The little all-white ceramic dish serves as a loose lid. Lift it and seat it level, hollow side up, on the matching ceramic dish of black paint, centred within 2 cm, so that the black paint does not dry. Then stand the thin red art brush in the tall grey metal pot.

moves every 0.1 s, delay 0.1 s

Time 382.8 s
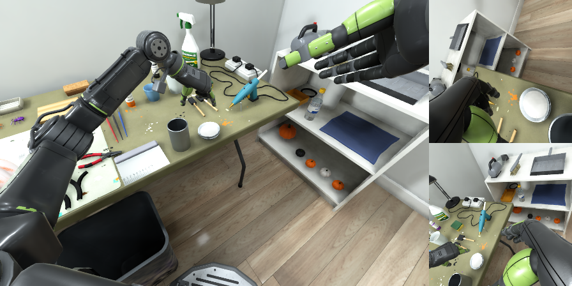C547 R532527321437562546571523566096t515488623i521606624m504606625r487607622l472604602e613518269 L484588383495595530400496496058t515505624i515407626m506456575r490460567l479461560e415570321

L455505507501493499500t500489490i501512483
L450506508501492499500t500487483i501511484
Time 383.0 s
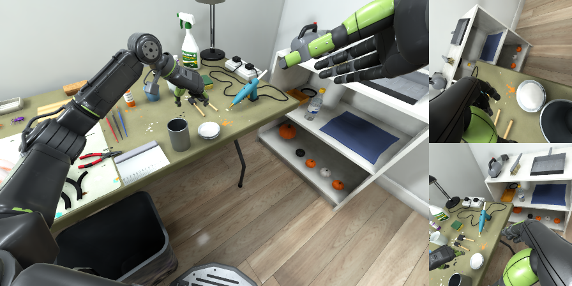C547 R532527321437562546571523566096t515488623i521606624m504606625r487607622l472604602e613518269 L477589384494595530400497491048t515497624i515412624m506456574r490460566l479461559e410571319

L448507508501491499500t501491485i502509490
L448508508501491499500t501489491i501510497
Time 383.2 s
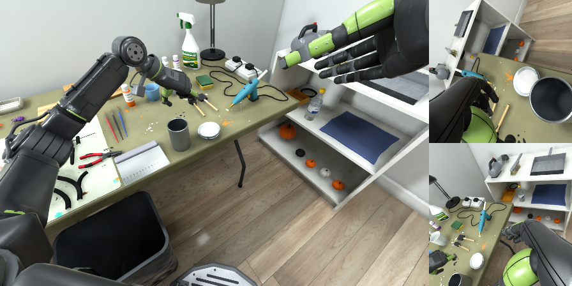C547 R532527321437562546571523566096t515488623i521606624m504606625r487607622l472604602e613518269 L466590386493595531401498485035t516489616i516422610m506456574r490460566l479461559e405572316

L448508509501492499500t501489497i501512500e475497482
L448508509501492499500t501489499i500505500
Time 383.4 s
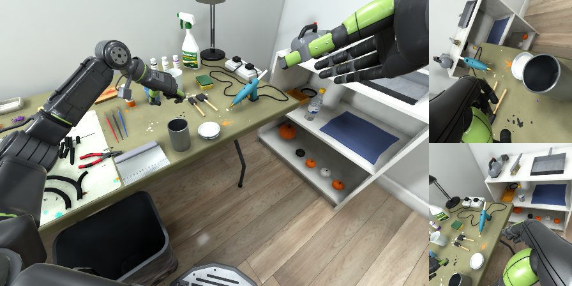C547 R532527321437562546571523566096t515488623i521606624m504606625r487607622l472604602e613518269 L455592388492595531402499479027t516483607i517427607m506456574r490460566l479461559e399572311

L448508508501491499500t501491499i501505500
L448508508501492499500t500501500i500501499
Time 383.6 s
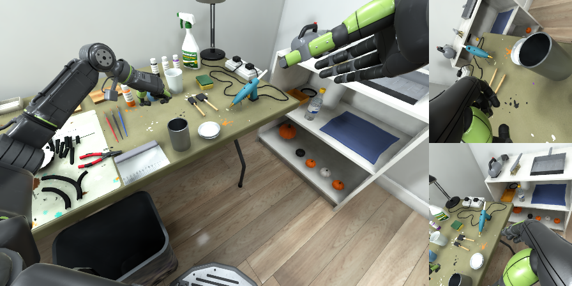C547 R532527321437562546571523566096t515488623i521606624m504606625r487607622l472604602e613518269 L443594390491595531404500473016t517476607i517433608m506456574r490460566l479461559e394571308

L448508508501492499500t499505500i500504499m500500498r500499498l500500499
L449508509501492499500t500501500i500502500m501500500r500499500l500501500
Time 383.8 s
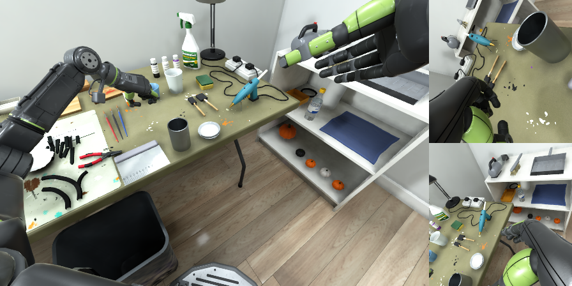C547 R532527321437562546571523566096t515488623i521606624m504606625r487607622l472604602e613518269 L432596392490595531406501467012t517472606i518434608m506456574r490460566l479461559e391571305

L449509508501492500500t500497500m500500501
L448508508501492500500m500500501r500500501l500500501
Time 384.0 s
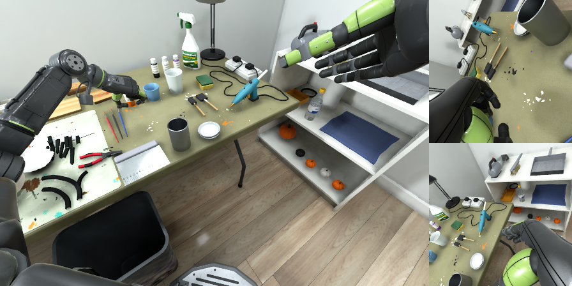C547 R532527321437562546571523566096t515488623i521606624m504606625r487607622l472604602e613518269 L420598394489595531408502461015t517476607i518436607m506456573r490460565l479461559e389571302

L449508508501492499500t500499500i500501500
L450510509501492499500t500498499i500503499m500500499r500500499l500499499
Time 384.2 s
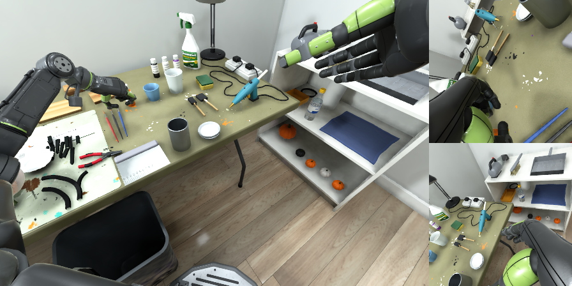C547 R532527321437562546571523566096t515488623i521606624m504606625r487607622l472604602e613518269 L409600396488594531410503456012t517473607i518436608m506457574r490459566l479461560e387571301

L454513508501492500500t500500499i500501500m499500500r500501500l501500500
L462519506501492500500t501497499i501502499m500500499r500500499l501500499
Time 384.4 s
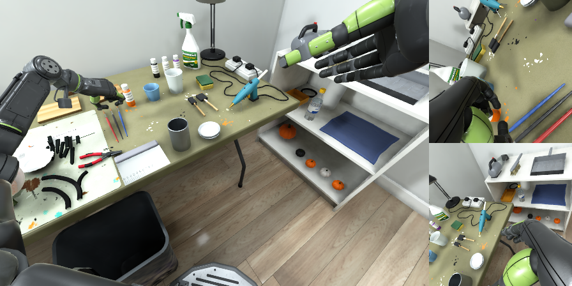C547 R532527321437562546571523566096t515488623i521606624m504606625r487607622l472604602e614518269 L398603398487594530413504451011t517472606i518437608m506457574r490459566l478461560e388570302

L473523504501493500500t501499500i500498500m500500501r500500501l500500501
L486522502501494500500
